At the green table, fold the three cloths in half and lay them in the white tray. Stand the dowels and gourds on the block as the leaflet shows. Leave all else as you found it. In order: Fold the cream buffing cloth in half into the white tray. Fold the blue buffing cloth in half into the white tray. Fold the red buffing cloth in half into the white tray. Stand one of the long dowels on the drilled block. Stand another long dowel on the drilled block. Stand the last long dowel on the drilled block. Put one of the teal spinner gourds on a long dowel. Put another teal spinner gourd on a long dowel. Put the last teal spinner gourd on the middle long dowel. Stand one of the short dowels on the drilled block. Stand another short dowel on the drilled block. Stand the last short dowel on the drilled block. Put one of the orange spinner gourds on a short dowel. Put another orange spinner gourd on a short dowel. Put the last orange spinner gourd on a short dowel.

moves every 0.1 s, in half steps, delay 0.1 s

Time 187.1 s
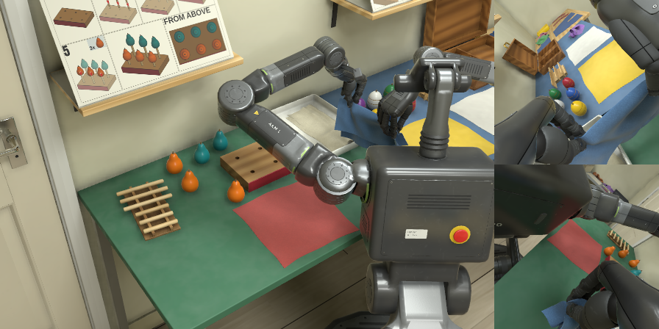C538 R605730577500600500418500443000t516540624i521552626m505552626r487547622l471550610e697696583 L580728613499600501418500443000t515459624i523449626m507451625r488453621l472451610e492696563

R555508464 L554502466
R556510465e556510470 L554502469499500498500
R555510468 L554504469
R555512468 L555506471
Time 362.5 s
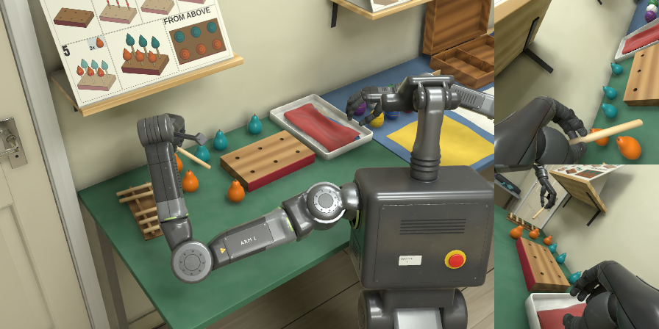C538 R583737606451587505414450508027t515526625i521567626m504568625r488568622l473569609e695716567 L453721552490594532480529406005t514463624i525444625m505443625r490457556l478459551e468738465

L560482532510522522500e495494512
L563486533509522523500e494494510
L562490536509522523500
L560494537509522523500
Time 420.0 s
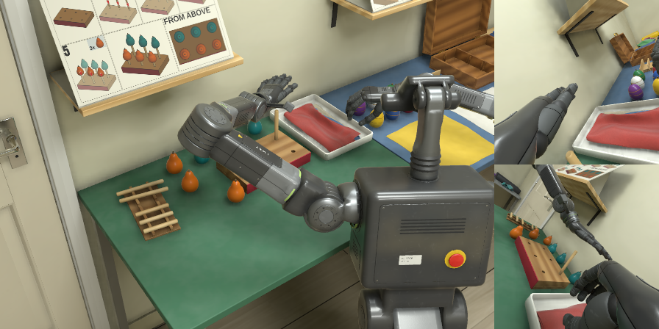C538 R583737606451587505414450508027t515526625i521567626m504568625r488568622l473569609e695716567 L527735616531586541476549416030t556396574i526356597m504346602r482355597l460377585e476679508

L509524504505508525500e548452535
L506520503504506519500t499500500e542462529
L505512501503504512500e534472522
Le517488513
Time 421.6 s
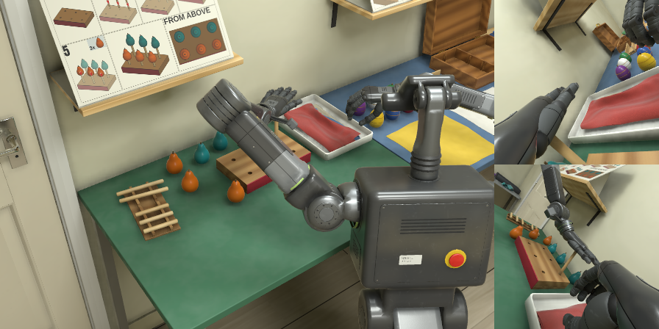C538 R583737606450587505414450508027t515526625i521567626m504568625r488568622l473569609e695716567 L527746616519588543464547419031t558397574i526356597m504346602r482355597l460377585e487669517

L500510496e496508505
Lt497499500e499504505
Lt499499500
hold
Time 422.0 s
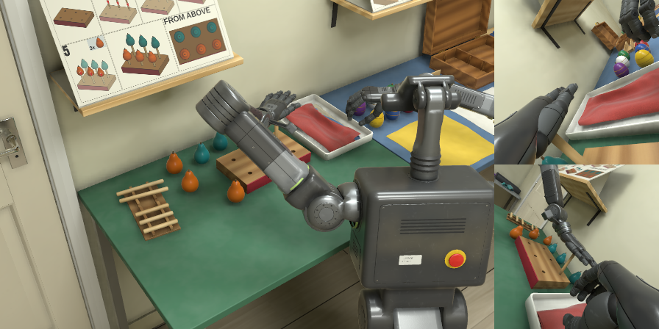C538 R583737606451587505414450508027t515526625i521567626m504568625r488568622l473569609e695716567 L526749615519588543464547419030t555396574i526356597m504346602r482355597l460377585e486670518

hold
L502500499
hold
L502502499
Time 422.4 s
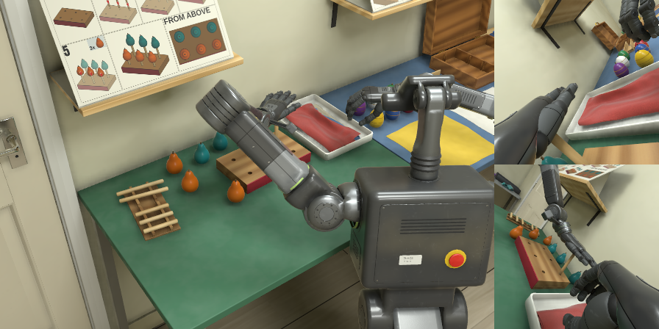C538 R583737606451587505414450508027t515526625i521567626m504568625r488568622l473569609e695716567 L527749615519588543464547419030t556396574i526356597m504346602r482355597l460377585e486670518

L501502497
hold
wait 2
L503500501e499506505
L504500502e496508505
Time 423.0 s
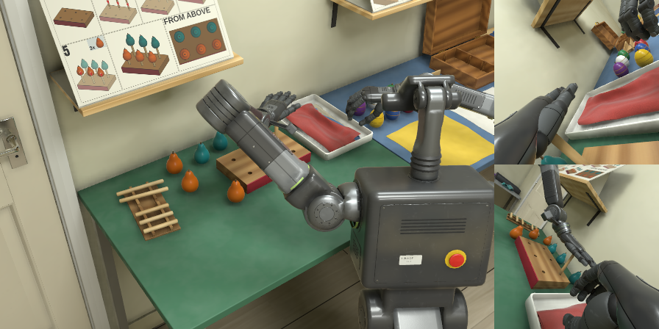C538 R583737606450587505414450508027t515526625i521567626m504568625r488568622l473569609e695716567 L526749615519588543464547419030t556396574i526356597m504346602r482355597l460377585e486670518

L505500504e494510506
L504500502e494510506
L504502502e495508507
L504502502e499504510
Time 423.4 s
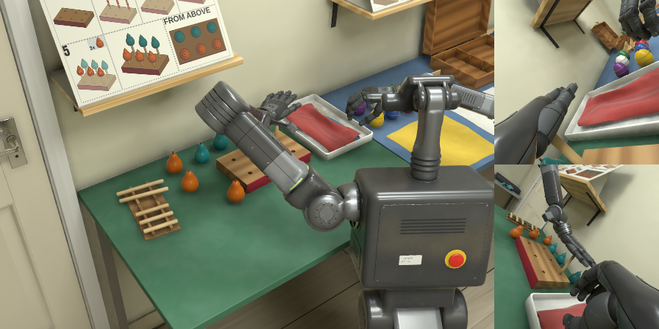C538 R583737606450587504414450508027t515526625i521567626m504568625r488568622l473569609e695716567 L527749616519588543464547419030t556396574i526356597m504346602r482355597l460377585e485671519

Le501502509
hold
hold
hold
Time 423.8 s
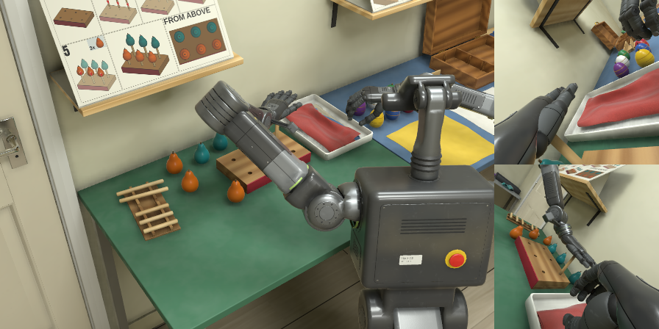C538 R583737606450587505414450508027t515526625i521567626m504568625r488568622l473569609e695716567 L528749617519588543464547419030t556396574i526356597m504346602r482355597l460377585e485672520

hold
L501504497
L501506497
L499508498
L499510498
hold
L501510497
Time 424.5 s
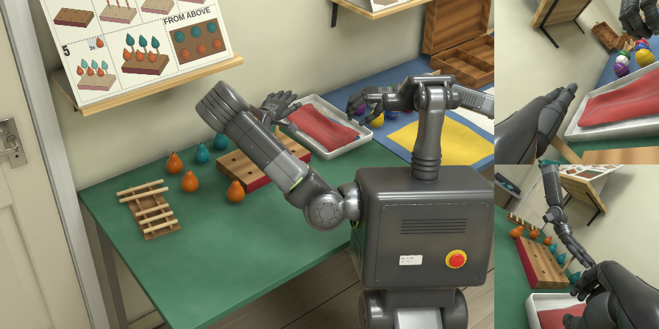C538 R583737606450587505414450508027t515526625i521567626m504568625r488568622l473569609e695716567 L528750617519588543464547420030t556396574i526356597m504346602r482355597l460377585e485672520

hold
hold
hold
hold
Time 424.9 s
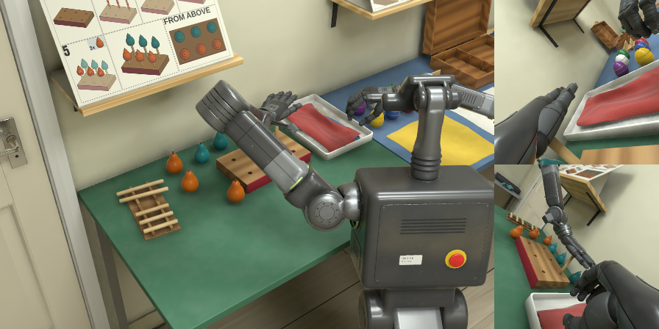C538 R583737606450587504414450508027t515526625i521567626m504568625r488568622l473569609e695716567 L528750617519588543464547419030t556396574i526356597m504346602r482355597l460377585e486672521

L501502497
L503500501
L502498503
L501496502
L502496499
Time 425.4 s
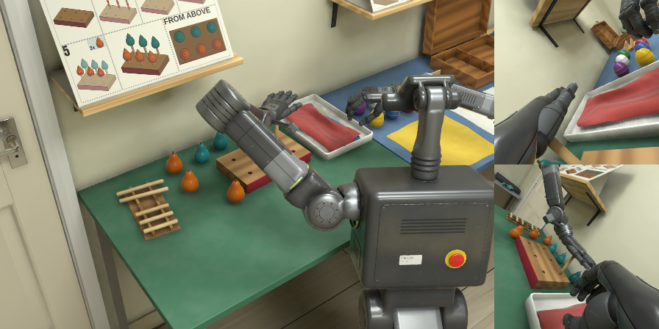C538 R583737606450587505414450508027t515526625i521567626m504568625r488568622l473569609e695716567 L528750618519589543464546419030t556396574i526356597m504346602r482355597l460377585e486672521

hold
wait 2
L503500501
L505500504
L506500506
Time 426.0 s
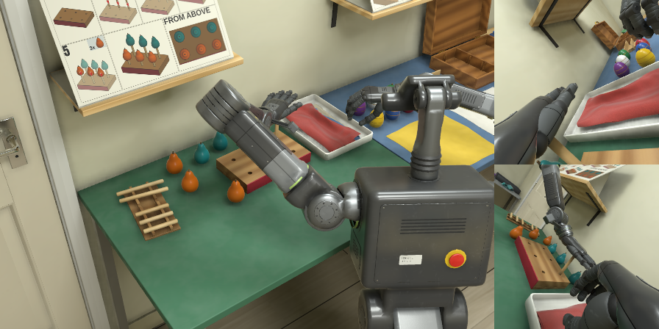C538 R583737606450587505414450508027t515526625i521567626m504568625r488568622l473569609e695716567 L528750618519588543464547419030t556396574i526356597m504346602r482355597l460377585e486672521

L504500507
L504502507
L503502505
L504502502
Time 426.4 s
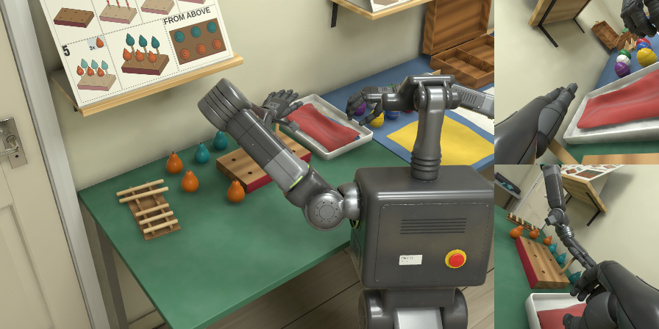C538 R583737606450587505414450508027t515526625i521567626m504568625r488568622l473569609e695716567 L529750620519588543464547419030t556396574i526356597m504346602r482355597l460377585e487672523

hold
hold
hold
L499502494
L498502492
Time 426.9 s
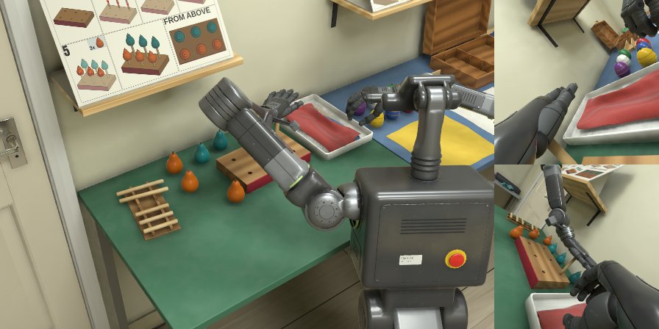C538 R583737606450587505414450508027t515526625i521567626m504568625r488568622l473569609e695716567 L529750620519588543464547419030t556396574i526356597m504346602r482355597l460377585e487672523

L497502490
L495504491
hold
hold
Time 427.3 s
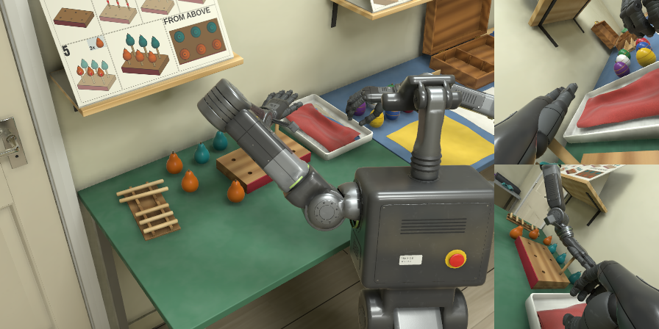C538 R583737606450587505414450508027t515526625i521567626m504568625r488568622l473569609e695716567 L528750619519588543464547419030t556396574i526356597m504346602r482355597l460377585e486672522

hold
L501506497
L501508497
L501510497
L501512497
L499514498
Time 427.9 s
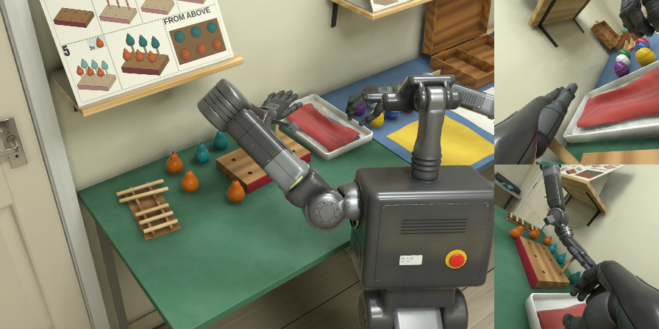C538 R583737606450587505414450508027t515526625i521567626m504568625r488568622l473569609e695716567 L528750619519588543464547419030t556396574i526356597m504346602r482355597l460377585e486672522

L499516498
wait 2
L499518498
L498520497
L498522497
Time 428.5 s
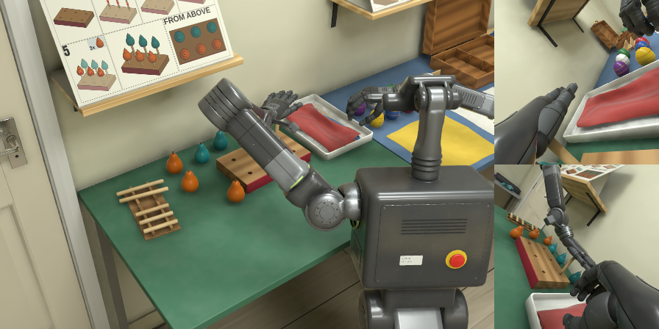C538 R583737606450587505414450508027t515526625i521567626m504568625r488568622l473569609e695716567 L528751619518589543463546419030t556396574i526356597m504346602r482355597l460377585e487672523

L498524497
L498526497e494516510
L498528497e489520509
Le489518509
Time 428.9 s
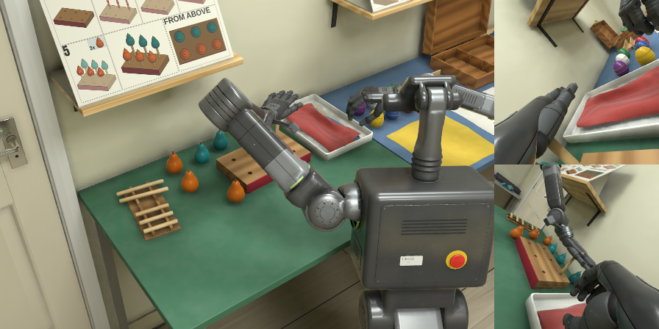C538 R583737606450587505414450508027t515526625i521567626m504568625r488568622l473569609e695716567 L528751619518589543463546419030t556396574i526356597m504346602r482355597l460377585e487672523

L497528495
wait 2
L497524495
L497520495
L497516495
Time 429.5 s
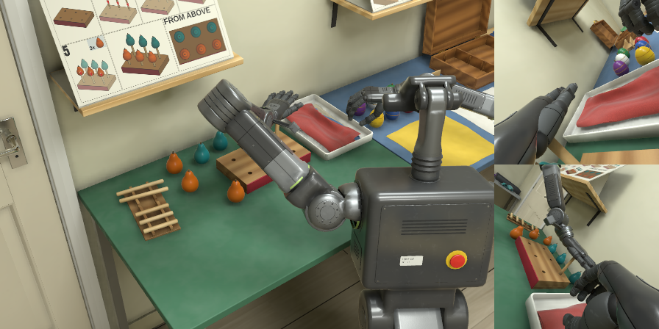C538 R583737606450587505414450508027t515526625i521567626m504568625r488568622l473569609e695716567 L528751619518589543463546419030t556396574i526356597m504346602r482355597l460377585e486672523

L497512495
L497508495
L498506497
hold
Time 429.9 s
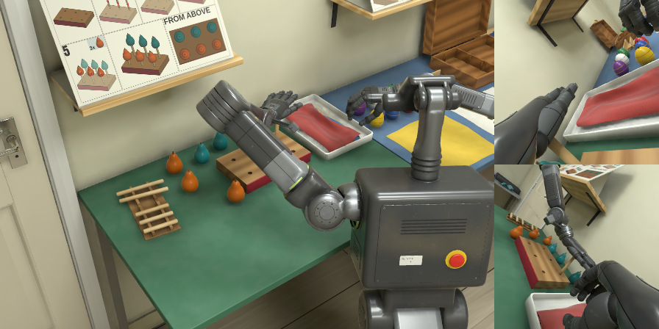C538 R583737606450587505414450508027t515526625i521567626m504568625r488568622l473569609e695716567 L528751618518589542463546419030t556396574i526356597m504346602r482355597l460377585e486672522

hold
L500494496
L500482496
L499472498
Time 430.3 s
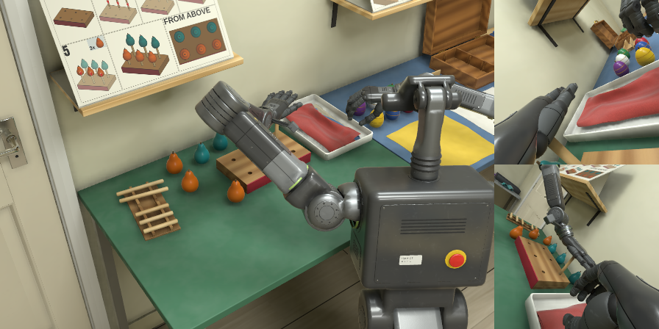C538 R583737606450587505414450508027t515526625i521567626m504568625r488568622l473569609e695716567 L528750618519589542464546419030t556396574i526356597m504346602r482355597l460377585e485673521

L501466497
L501466497
L502468499
L502468499
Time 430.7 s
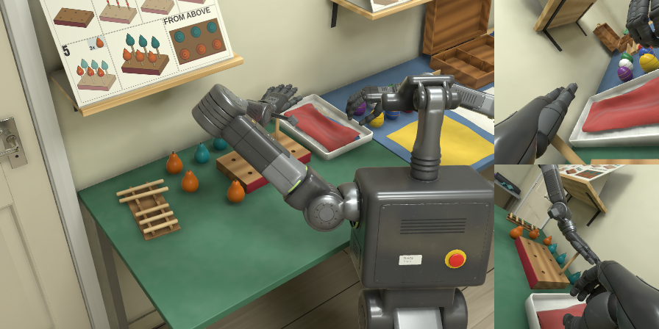C538 R583737606450587505414450508027t515526625i521567626m504568625r488568622l473569609e695716567 L528744618519588543464547419030t556396574i526356597m504346602r482355597l460377585e484672517

L502468499
L501480497
L501492497
hold
